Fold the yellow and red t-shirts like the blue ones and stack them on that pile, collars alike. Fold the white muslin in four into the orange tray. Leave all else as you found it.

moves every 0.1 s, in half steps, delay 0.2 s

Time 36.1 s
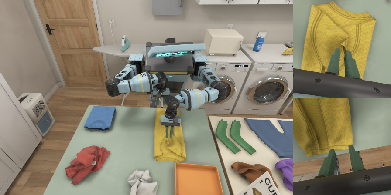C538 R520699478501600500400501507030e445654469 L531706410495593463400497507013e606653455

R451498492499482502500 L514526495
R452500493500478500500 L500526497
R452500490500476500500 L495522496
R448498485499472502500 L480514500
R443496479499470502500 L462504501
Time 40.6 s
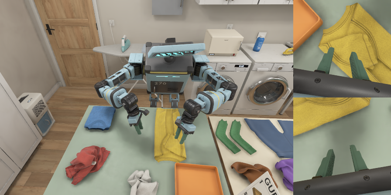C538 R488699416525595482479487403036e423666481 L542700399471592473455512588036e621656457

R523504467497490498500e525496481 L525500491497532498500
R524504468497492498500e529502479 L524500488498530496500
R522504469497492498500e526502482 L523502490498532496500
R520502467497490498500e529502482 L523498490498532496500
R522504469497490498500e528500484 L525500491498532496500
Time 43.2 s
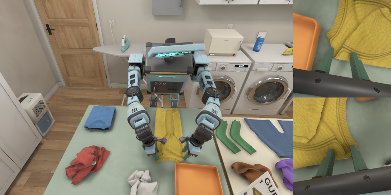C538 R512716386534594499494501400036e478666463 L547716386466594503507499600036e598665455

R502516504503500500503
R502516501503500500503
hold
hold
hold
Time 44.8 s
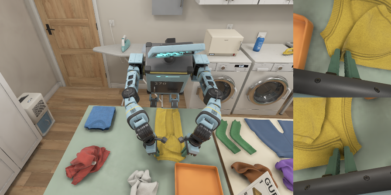C538 R513717390534594500494502400006e471669463 L547718389466594505507497600006e601667455

R501514506501500498495 L501508506
R501514506 L499508504
R499514504502500501500
L500508503
R500514503
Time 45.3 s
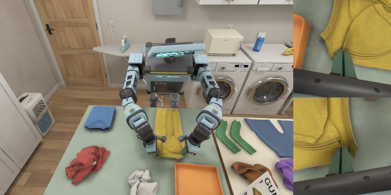C538 R513717390535594499494501400002e467671463 L547718390466594504507498600002e605666455

hold
hold
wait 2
R501494511500500503500 L501488508500500497500
R501474518501500506500 L502470514498500496500
R501456518499500504500 L502456514498500496500
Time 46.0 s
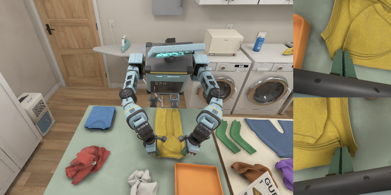C538 R513717390535594498493501400002e467671463 L547718390466594504507498600002e605666455

R501448518498500503500e474472500 L502452517497500498500
R502450524496500502500 L502452524496500499500
R502452530496500502500 L501454531496500499500
R503454532496500499500 L503454535494500501500
R503454535496498499500 L504454534494500501500
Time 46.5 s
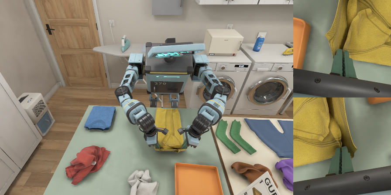C538 R513707396531595496493499400002e459666464 L547708395469595501506501600002e612661455

R503454535494498501500 L503454535494500501500e537474508
R504454534494500501500e469480511 L500456536494500501500e533472510
R503462538496500499500 L502464540494500501500
R504468544496500499500 L503472542
R505480546496500499500 L505482546497502500500
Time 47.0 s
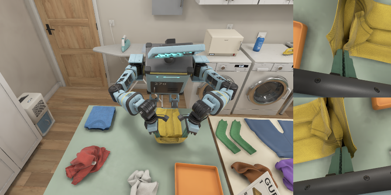C538 R513695405530595492493494400002e449663467 L548695404469595496506507600002e623655458

R504478544496500499500 L503476545496502502500
R503476545497498500500 L503474545494500501500
R505476546496498502500 L505476546
R505476546494500501500 L505478546497500500500e524482511
R503478542e488494506 L503480542497500500500e521482512
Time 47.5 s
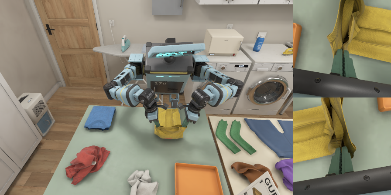C538 R514688417530594488493489401002e441661470 L549688416468594491506512599002e632652461

R502486527e487492507 L502486527497500500500
L500498510
hold
hold
hold
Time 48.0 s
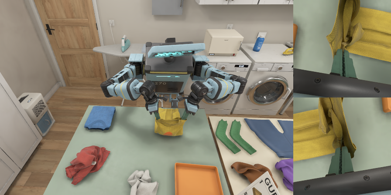C538 R515683426530594485493486401002e437659472 L550684425468594489506514599002e636649463

hold
hold
B499500500
B489500500
B474500500
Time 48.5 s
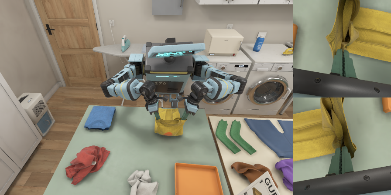C538 R515684426530594485493487401002e437659472 L550684425468594489506514599002e636649463

R501496508497500500500 B460500500
B452500500
B453500500
B464500500
B481500500
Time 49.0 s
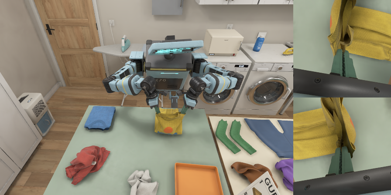C538 R516684441530594485493486401002e438659487 L550684440468594489506514599002e637649478

hold
hold
hold
hold
hold
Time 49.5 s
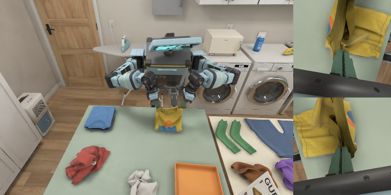C538 R516684451530594485493486401002e438659497 L551684450468594489506514599002e637649488

R500500500
hold
hold
hold
R500502503 L500502503
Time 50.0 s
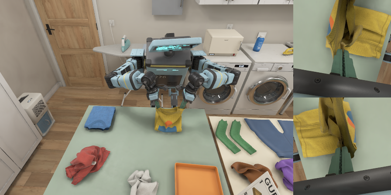C538 R516684450530594485493486401002e438659497 L551684449468594489506514599002e637649488

R502512517493500502500 L501512516493500499500
R503524532486500505500 L501524531487500497500
R504528541485500506500 L502530540484500498500
R503528542486500505500 L502530540484500498500
R504530541486502505500 L503530538485500496500
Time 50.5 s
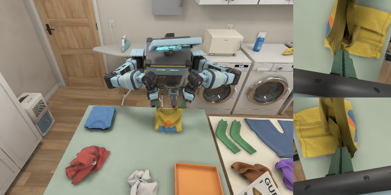C538 R517687454528594480493481402002e436660498 L551687453469594484506518598002e640649489

R502532540486500505500 L502532537485500496500
R503534535486500505500 L502534534486500499500
R502536530488500503500 L502536530487500500500e511508506
R504538528489500501500 L504538528487500500500
R502538527487500500500 L502538527487500500500
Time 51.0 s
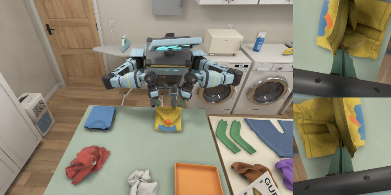C538 R517695465524591467494468405002e432664501 L552695463472591471507532594002e644652491

R502540527487500500500e491516508 L502540527487500500500
R503536525489500501500 L502536524489500501500
R502522517 L501522516
R501508506497500500500
L500500500
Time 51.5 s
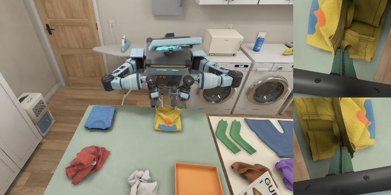C538 R518705472523587457494457410002e429669503 L552706470471587460506543590002e646656491

hold
hold
hold
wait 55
R498508509496500502500 L504508508494498498500
R497516518492502504500 L508516516490498497500
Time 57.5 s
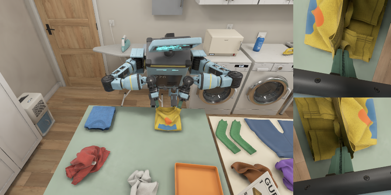C538 R518706472523587456494456410002e429669503 L552707471471587460506543590002e646657491

R494520521491502505500 L507522521490498497500
R494522521491502505500 L507522521491498498500
R494522521491502505500 L508522519491498495500
R495520519492502504500 L508518516491498495500
R499512512496502502500 L504512511494498498500
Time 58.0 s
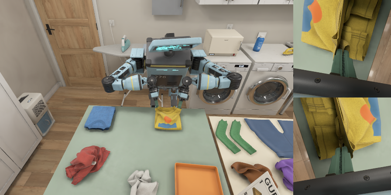C538 R516711477519584450494450414002e429672503 L554711475474584453506550586002e645660491

R499504504
hold
hold
R500500500499500502510 L499498502500500500510
R499498502 L500498503
R500498503500500500500 L500498503
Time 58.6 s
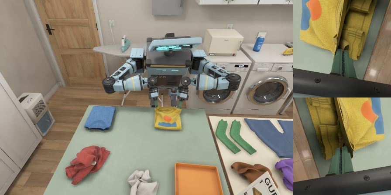C538 R516713479517583447494447415002e430673503 L555713477476583450506553585002e644661490

R499496504501500498500 L502498504
R501496516508500499500 L502496514508500499500
R500494526514500498500 L503494522516500499500e503484502
R501494531518500499500 L504492528518500499500
R501492531518500499504 L505492529518500499504
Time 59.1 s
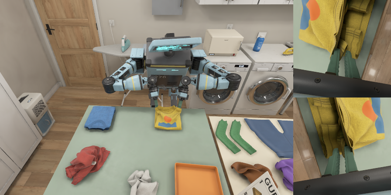C538 R516712480517584449494449414012e430673503 L555713478476584452506551586012e644661490

R498486526517500498500 L506484525517500498500
R495478519516500499504 L507476518516500499504
R495474516514500498500 L506474515514500498500
R496476515514500498500 L505474514514500498500
R497486510 L503484510
